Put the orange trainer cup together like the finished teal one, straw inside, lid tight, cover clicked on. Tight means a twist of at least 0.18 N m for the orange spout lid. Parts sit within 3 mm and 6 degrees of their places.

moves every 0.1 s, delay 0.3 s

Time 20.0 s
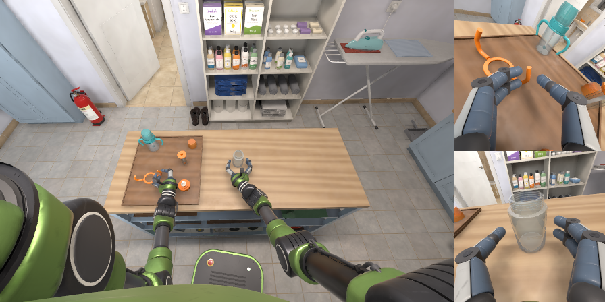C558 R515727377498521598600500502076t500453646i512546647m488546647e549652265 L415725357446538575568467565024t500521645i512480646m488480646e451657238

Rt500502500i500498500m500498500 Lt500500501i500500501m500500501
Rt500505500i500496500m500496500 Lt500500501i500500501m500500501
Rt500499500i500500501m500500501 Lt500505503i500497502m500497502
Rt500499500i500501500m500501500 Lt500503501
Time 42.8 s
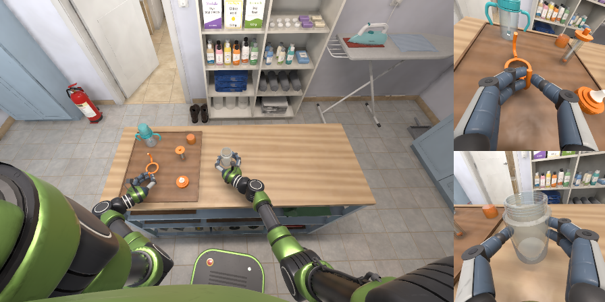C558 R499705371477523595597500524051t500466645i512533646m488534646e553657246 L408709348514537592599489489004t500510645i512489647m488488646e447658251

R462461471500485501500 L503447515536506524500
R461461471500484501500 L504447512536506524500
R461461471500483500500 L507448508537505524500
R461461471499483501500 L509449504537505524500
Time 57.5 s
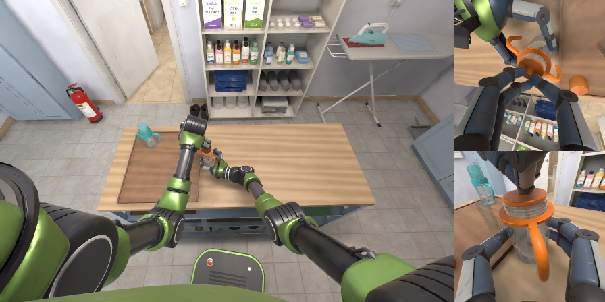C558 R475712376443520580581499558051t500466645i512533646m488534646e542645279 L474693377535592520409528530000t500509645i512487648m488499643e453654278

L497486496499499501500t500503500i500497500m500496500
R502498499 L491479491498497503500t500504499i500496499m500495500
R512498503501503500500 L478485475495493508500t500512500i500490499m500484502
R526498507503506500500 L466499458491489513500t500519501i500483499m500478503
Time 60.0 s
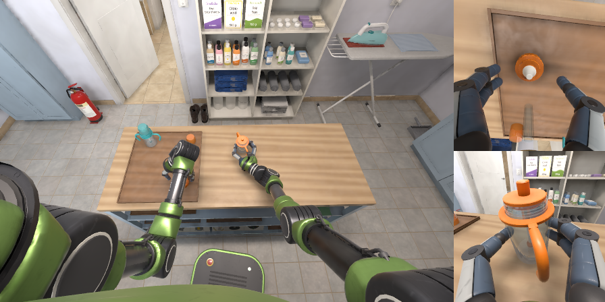C558 R520711392479506598597490521051t500466645i512533646m488534646e553647279 L445712344500600499400500498085t500552646i512449647m488451646e449657259

L500513499t500488500i500512500m500505500
L500507499t500495500i500505500m500505500
Lt500501500i500505500m500499500
Lt500494499i500504499m500504500
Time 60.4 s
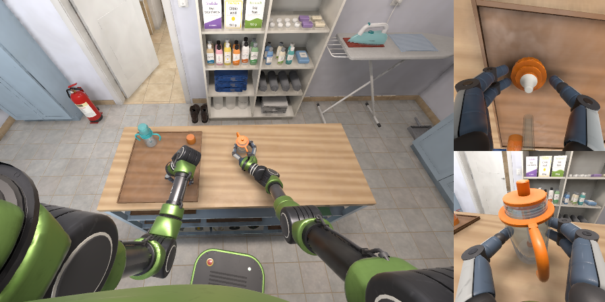C558 R520711392479506598597490521051t500466645i512533646m488534646e553647279 L445720345500600500400500498058t500538646i512462647m488465646e449657260

Lt500484496i500511497m500512498
Lt500474493i500517496m500519496
Lt500473492i500519495m500520495
Li500520496m500521495
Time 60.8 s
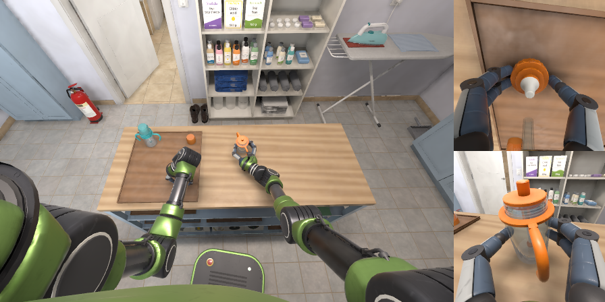C558 R520711392479506598597490521051t500466645i512533646m488534646e553647279 L445721345500600500400500498055t500538646i512466647m488465647e449657260

Lt500475493
hold
Lt500476494
hold
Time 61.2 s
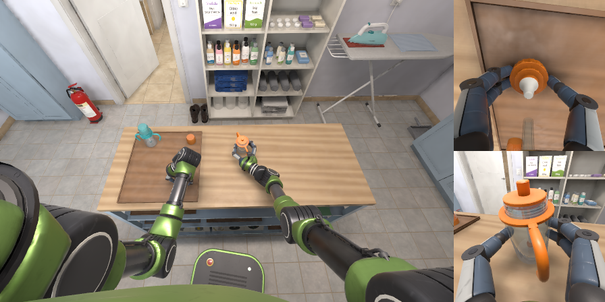C558 R521711392479506598597490521051t500466645i512533646m488534646e554647279 L445721345500600500400500498052t500535645i512466646m488466646e449657259

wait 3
L500500499
hold
hold
L501486500501499500500
L503472502504497499500
L510464510512491497500
L516467517521484494500
L521475523526479492500
L522483524529477490500
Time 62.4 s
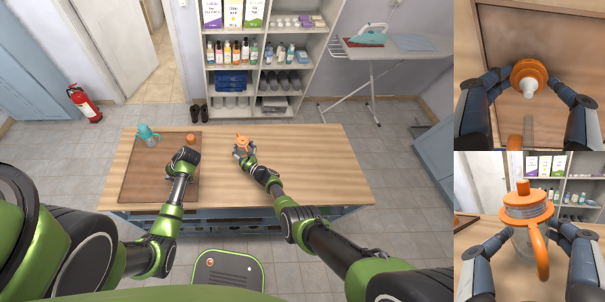C558 R521711392479506598597490521051t500466645i512533646m488534646e554647278 L445716345500600503400500496052t500535645i512466647m488466646e449658258

L522487525528476489500
L521488524528475487500
L521487523527474486500
L520487522526474485500t500477495i500519496m500520496
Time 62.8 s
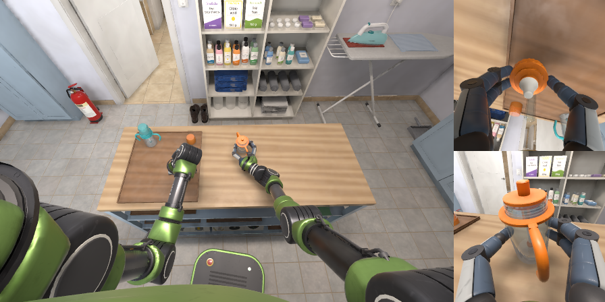C558 R520711392479506598597490521051t500466645i512533646m488534646e553647279 L452708354505594534404514474052t500535645i512466647m488466646e448658255

L520486521525474484500
L520486520524473483500
L519486518523473482500
L518486518522473481500
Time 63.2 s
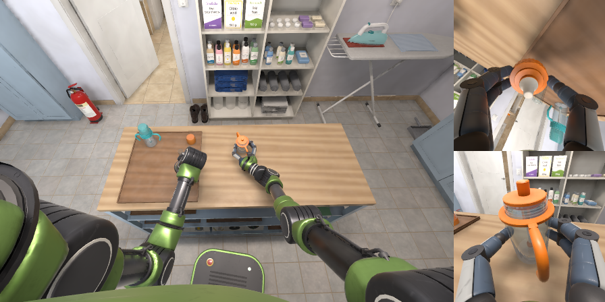C558 R521711392479506598597490521051t500466645i512533646m488534646e554647279 L460703363504578563420540455053t500535645i512466647m488466646e448658252

L517487516520473480500
L517487515519472479500
L517487514518472478500
L517487513517472477500
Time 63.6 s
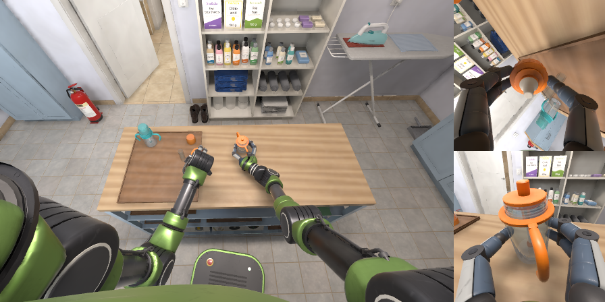C558 R520711392479506598597490521051t500466645i512533646m488534646e553647279 L466698371494558582448568449053t500535645i512466647m488466646e448658253

L516488512515473476500
L516488511514473476500
L516490510513473475500
L517491509512472475500
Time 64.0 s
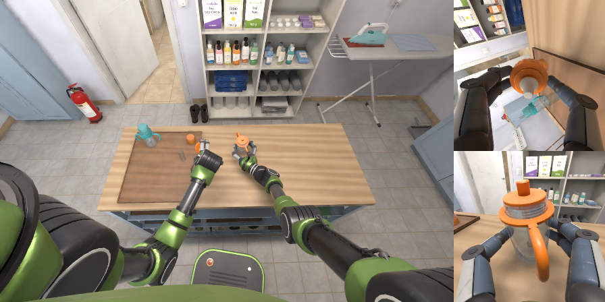C558 R520711392479506598597490521051t500466645i512533646m488534646e553647279 L471694376478543588485587454053t500535645i512466647m488466646e450658257

L517491508511472474500
L517492508509473473500
L518493507508473472500
L518494506507473472500
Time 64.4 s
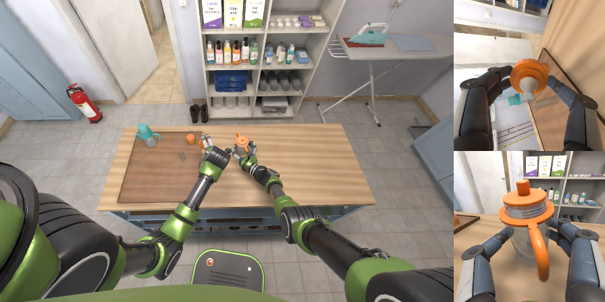C558 R520711392479506598597490521051t500466645i512533646m488534646e553647279 L477690380461538584525592470053t500535645i512466647m488466646e454657263

L520494505505473472500
L520495505504474471500
L521495505503475471500
L522496504502475470500
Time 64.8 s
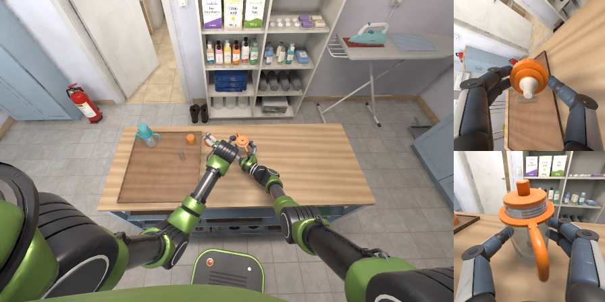C558 R520711392479506598597490521051t500466645i512533646m488534646e553647278 L483688382449545573560579493053t500535645i512466647m488466646e458656269

L523495504500475470500
L524495504499475470500
L525496504498475469500
L526496504497476469500
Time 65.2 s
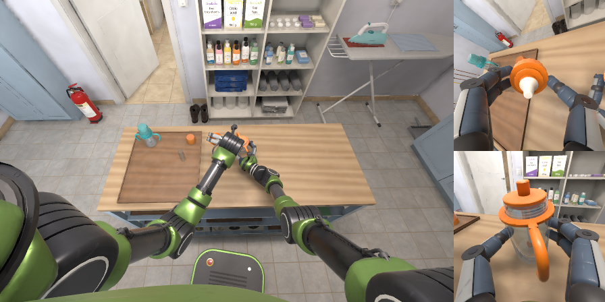C558 R520711392479506598597490521051t500466645i512533646m488534646e553647278 L489687384447559560580558515053t500535645i512466647m488466646e461654273

L527495503496477469500
L528494503494477469500
L529493503493478468500
L530493503492478468500
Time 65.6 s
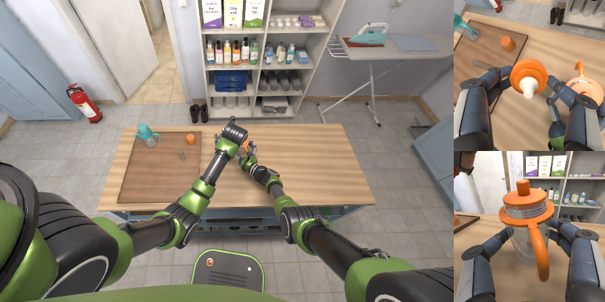C558 R520711392479506598597490521051t500466645i512533646m488534646e553647278 L498686385456579544588527540053t500535645i512466647m488466646e464652279

L531495504491479468500
L530500504491480469500
L524510505493485476500
L516519504495490485500
